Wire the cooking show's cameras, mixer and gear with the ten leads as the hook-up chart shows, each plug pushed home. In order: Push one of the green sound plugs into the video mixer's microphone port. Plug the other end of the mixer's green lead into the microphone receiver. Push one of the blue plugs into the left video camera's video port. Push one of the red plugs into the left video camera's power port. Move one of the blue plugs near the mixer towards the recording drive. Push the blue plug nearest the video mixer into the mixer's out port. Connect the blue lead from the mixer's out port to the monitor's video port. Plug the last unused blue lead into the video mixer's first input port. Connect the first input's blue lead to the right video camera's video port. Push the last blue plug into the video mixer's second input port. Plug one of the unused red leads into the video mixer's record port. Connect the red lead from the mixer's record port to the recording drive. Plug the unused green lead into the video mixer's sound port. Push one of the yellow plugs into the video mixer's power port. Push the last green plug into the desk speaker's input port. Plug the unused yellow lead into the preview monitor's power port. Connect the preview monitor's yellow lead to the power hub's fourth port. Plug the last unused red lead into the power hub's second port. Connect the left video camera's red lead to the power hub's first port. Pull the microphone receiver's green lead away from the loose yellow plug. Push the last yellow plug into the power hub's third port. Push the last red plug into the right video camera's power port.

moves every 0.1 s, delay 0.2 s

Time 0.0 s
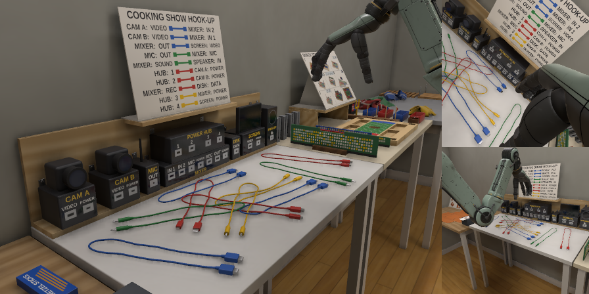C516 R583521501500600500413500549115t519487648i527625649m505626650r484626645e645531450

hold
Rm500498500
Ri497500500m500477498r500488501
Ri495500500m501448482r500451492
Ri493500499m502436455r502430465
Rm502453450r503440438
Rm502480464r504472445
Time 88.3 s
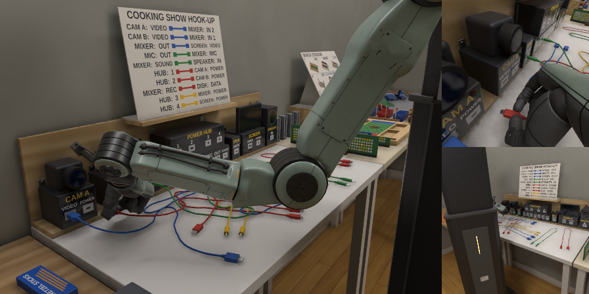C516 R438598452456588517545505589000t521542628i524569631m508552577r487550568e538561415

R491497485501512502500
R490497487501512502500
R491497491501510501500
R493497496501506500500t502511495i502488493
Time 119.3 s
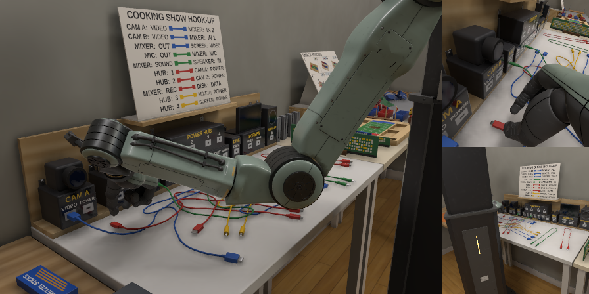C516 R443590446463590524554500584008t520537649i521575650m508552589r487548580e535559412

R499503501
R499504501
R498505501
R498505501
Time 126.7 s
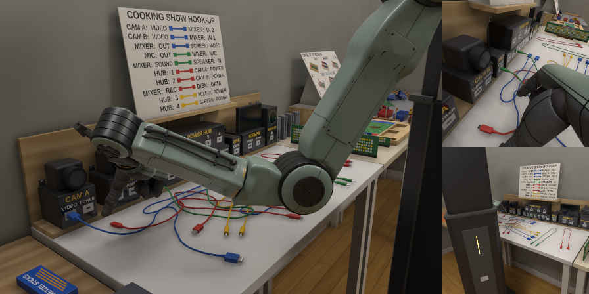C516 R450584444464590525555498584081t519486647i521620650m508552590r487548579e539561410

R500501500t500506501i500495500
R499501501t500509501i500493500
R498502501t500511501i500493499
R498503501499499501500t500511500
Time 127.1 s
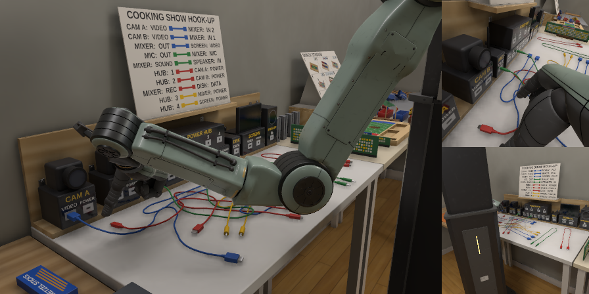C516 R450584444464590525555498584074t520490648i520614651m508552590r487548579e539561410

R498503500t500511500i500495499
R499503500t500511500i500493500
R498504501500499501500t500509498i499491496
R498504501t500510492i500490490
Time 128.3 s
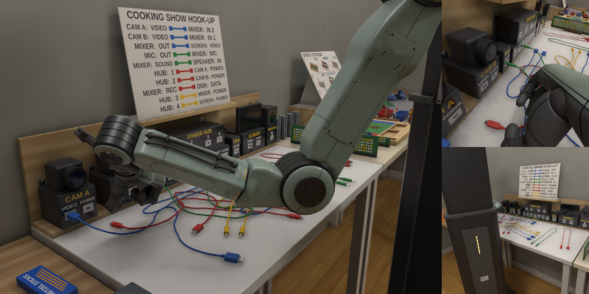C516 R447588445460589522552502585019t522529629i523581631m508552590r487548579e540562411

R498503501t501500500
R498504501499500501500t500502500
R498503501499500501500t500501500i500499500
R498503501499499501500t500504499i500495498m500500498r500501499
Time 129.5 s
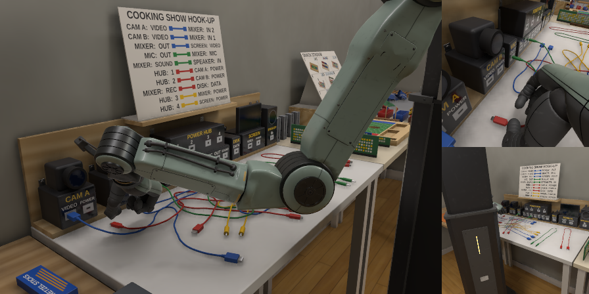C516 R444594446457588520550505586010t522536629i524577630m508552589r487549580e540562412

R497508503
R497507503
R498505502
R499503501
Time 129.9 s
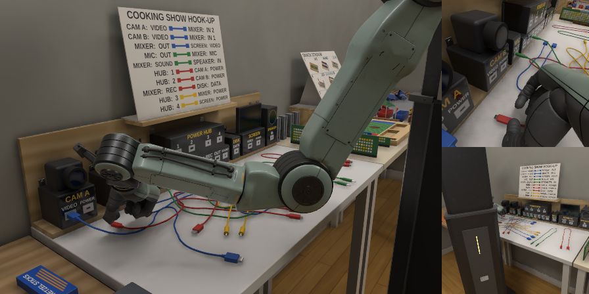C516 R442598448457588520550505586010t522536629i524577630m508552589r487549580e539562413

hold
hold
R498504502
R496509503
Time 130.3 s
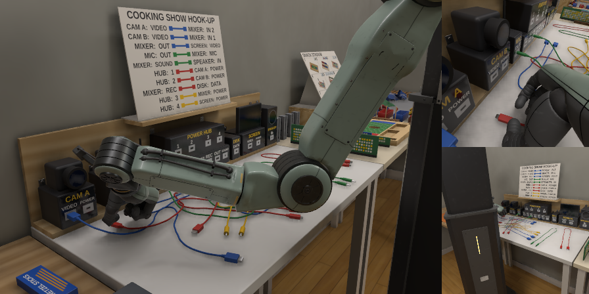C516 R442599448457588520550505586010t522536629i524577630m508552589r487549580e539562413

R495512503
R495512502499500501500
R497509501
R499506500500500500500
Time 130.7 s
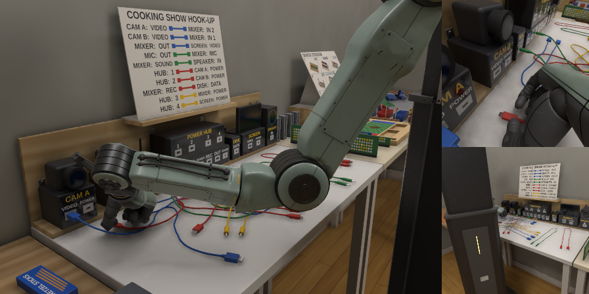C516 R440603449457588520550505586010t522536629i524577630m508552589r487549580e538561414

hold
hold
hold
hold
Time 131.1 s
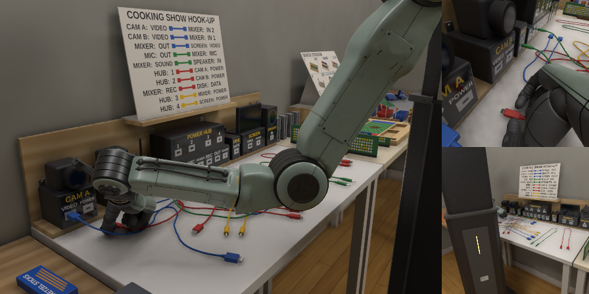C516 R439605449457588519550506586010t522536629i524577630m508552589r487549580e538561414

Rt500503500i500497500
Rt500505500i500495500
hold
Ri501495500
Ri501495500
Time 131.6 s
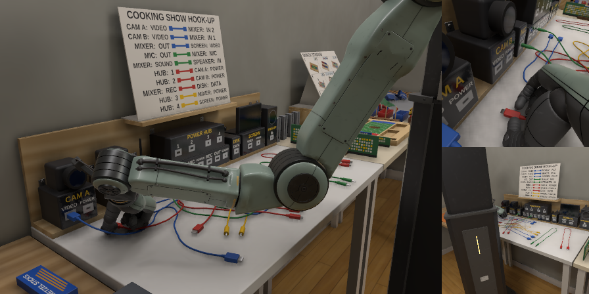C516 R439605449457588519550506586005t522539629i524574630m508552589r487549580e538561414

Rt500501500i501495500
Rt500503500i500498500
Rt501507496i501492496m500500498r500500498
Rt502516492i503485491m500500496r500500496
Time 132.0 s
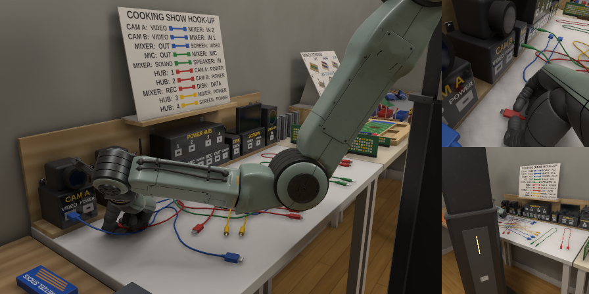C516 R439605449457588519550506586001t522540629i525569631m508552589r487549580e538561414

Rt503521488i505479487
R500499500t503521488i504479486m500500496r500500496
R500496500t503522488i503479486m500500496r500500497
R501494500t503520489i504480487m500500496r500500497
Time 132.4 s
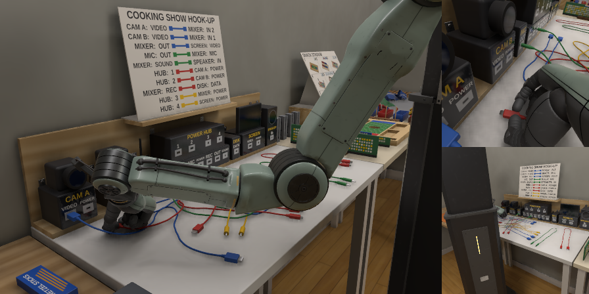C516 R439605449457588519550506586000t522542628i525568631m508552586r487549576e538561414

R500493500t503516492i504483490m500500496r500500497
R500495500t502512494i502487493m500500496r500501497
R500497500t502511494i502488493m500500496r500501497
Rm500500497r500501497
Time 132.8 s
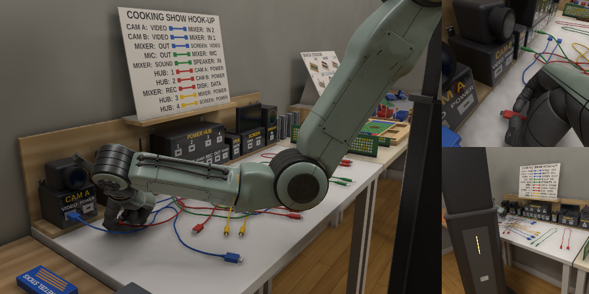C516 R439603449457588519550506586000t521542629i524568632m508553581r487549572e538561414

Rm500501497r500501497
hold
R502500499
R506499497500501499500r499501499
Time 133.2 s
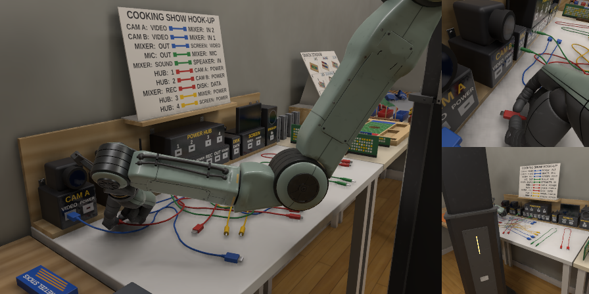C516 R440603449457588519550506586000t521542629i524568632m508553576r487550568e538561414

R512499494500502498500
R518499492499503497500
R520499492499504496500
R519499491500503496500t502512494i503487492
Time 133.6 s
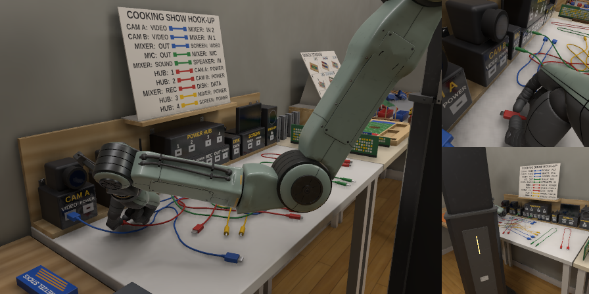C516 R444602448459589520552505585000t521542629i524568632m508554576r486551567e539562413

R515501493500502497500t502515492i503485490
R509505497t503517491i504482489
R503506499500501499500t502518490i501482488
R501505499t503519490i499482488
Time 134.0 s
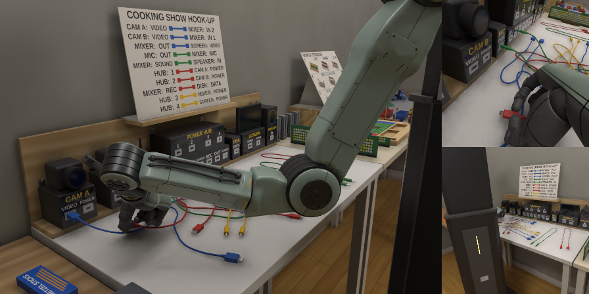C516 R451602444464591521555503583000t522542628i529567631m508554576r486551567e543563412

R500503500t505515492i502484490m500501499r500501499
R500502500t505511494i501487492
Rt506513494i503486492
Rt505516492i503484490r500500501
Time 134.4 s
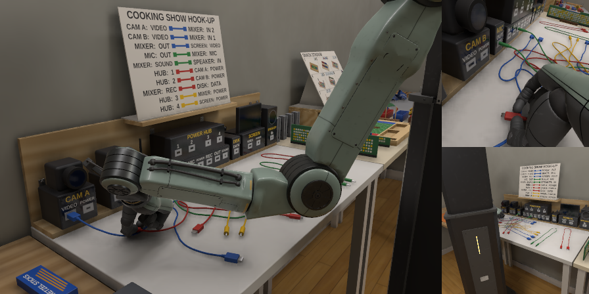C516 R452604444465591521556502583000t519542629i524568632m508554575r486552566e543563412

Rt505519490i504482488m500500501
Rt502514493i499486491
hold
Rt504516492i502485490
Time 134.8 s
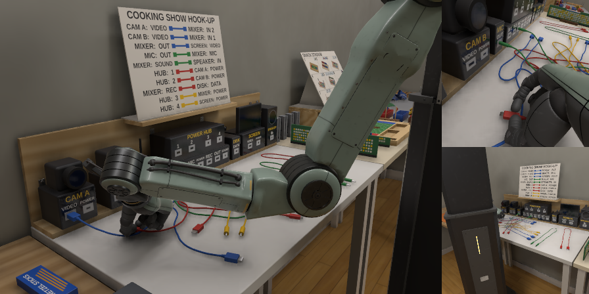C516 R452604444465591521556502583000t521542629i526568632m508555575r486552567e543563412

Rt502512494i499488492
Rt503512494
Ri502488493
hold
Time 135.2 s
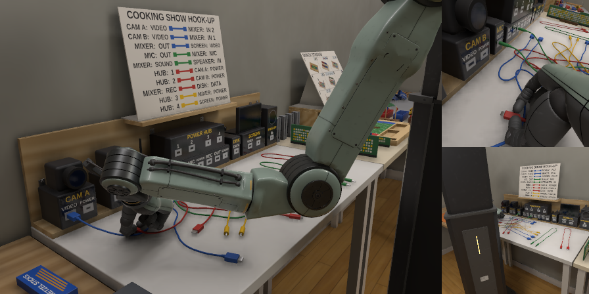C516 R452604444465591521556502583001t522541629i524568632m508555576r486552567e543563412

Rt502512494i502489494
Rt501505497i501495497
Rt500499500i500500499
Ri500501500
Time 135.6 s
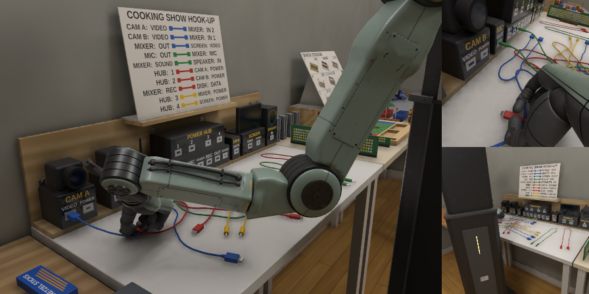C516 R452604444465591521556502583001t522541629i524568632m508555576r486552567e543563412

Rt500499500
Rt500498500i500502500
Rt500497500i500503500
Rt500494500i499506500m500499502r500499502
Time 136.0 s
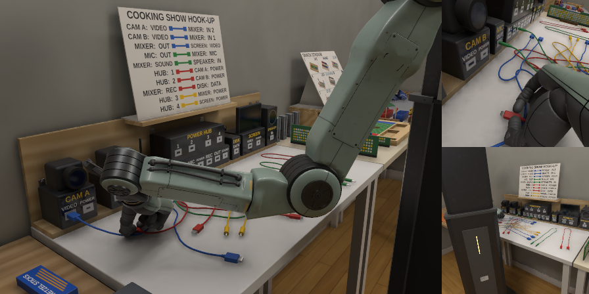C516 R452604444465591521556502583002t522540629i524568632m508555576r486552567e543563412

Rt500494500i499508500m500499506r501497506
Rt500497499i499506499m500500507r501497508
Rt501500499m500500507r501497508
Rm500500507r500499506
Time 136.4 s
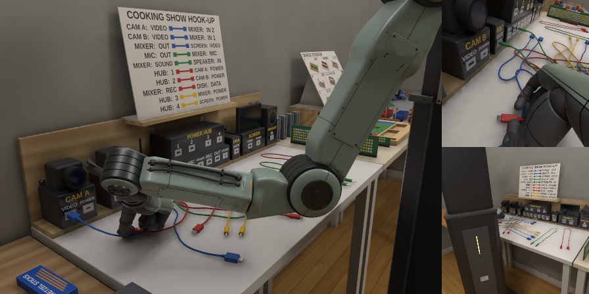C516 R452605444465591521556502583011t522534629i523576631m508553580r486550571e543563412

Rt500501500m500499506r500500504
hold
hold
R500499500m500500501r500500501
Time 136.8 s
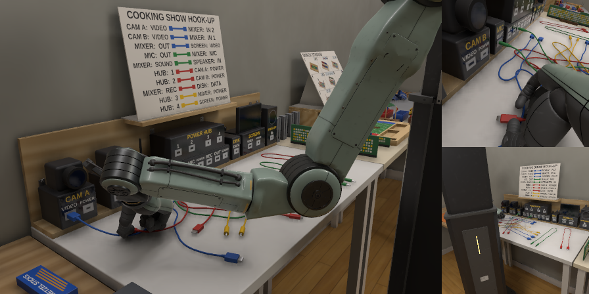C516 R452605444465591521556502583011t522535628i523578631m508553588r487548579e543563412

R500497500
R502490499
R504483497
R505481497
R505484497
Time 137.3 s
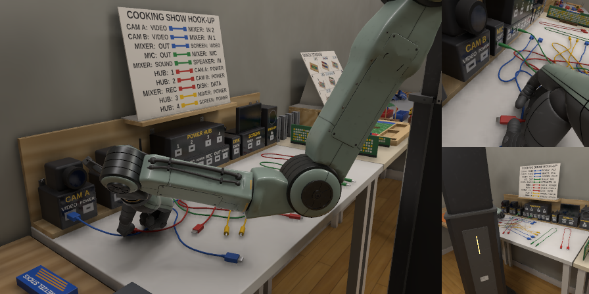C516 R452602444465591521556502583011t522535629i523578631m508553589r487549580e543563412

R503490498
hold
hold
R500500500t498499503i501497501
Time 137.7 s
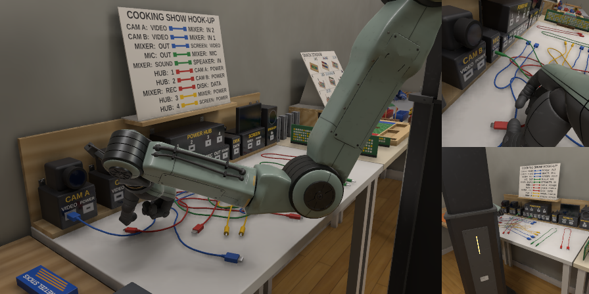C516 R454596443465591521556503583011t522535629i523578631m508553589r487549580e544564412

Rt495513506i503493502
Rt496513506i503493502
Rt498512505i503492502
Rt499504504i501492501
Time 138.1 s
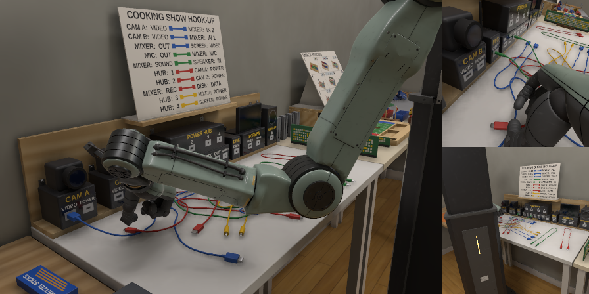C516 R454595443465591521556502583003t519541633i525573632m508553589r487549580e544564411

Rt499500505i501492501
Rt499498505i500492501
Rt499497504i500496502
Rt499497503i500499503
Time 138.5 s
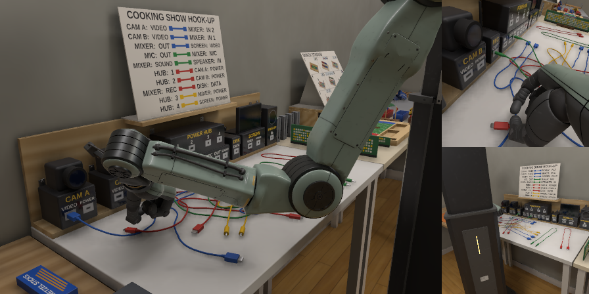C516 R454596443465591521556502583000t517547639i527563634m508553589r487549580e544564411

Rt499497503i500502504
Ri500503504
Rt499498502i500504504
Rt499498502i500504504
R501496500499497500500t499497502i500504504
R501491499499493499500t499496502i500504503
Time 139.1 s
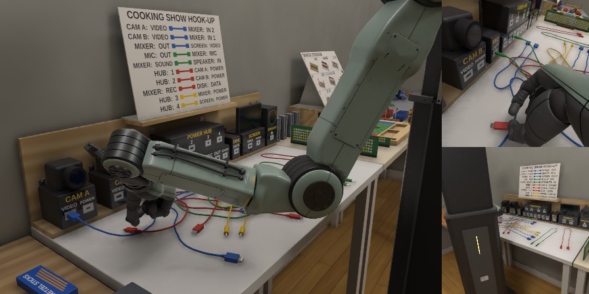C516 R454596443465591521556502583000t515543645i527564640m508553589r487549580e544564411

R502486499499489499500t499496502i500504503
R502484499499486499500i500505503
R502486499499487499500i500504503
R501490499500491500500i500504503
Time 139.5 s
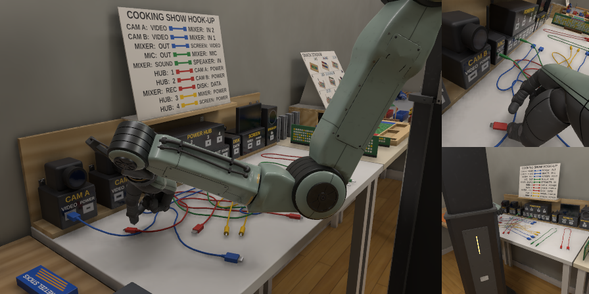C516 R454592442464592516547503588003t514539647i527569645m508553589r487549580e546565412

R500495499500496500500i500504502
Ri500504502
R500500500
hold
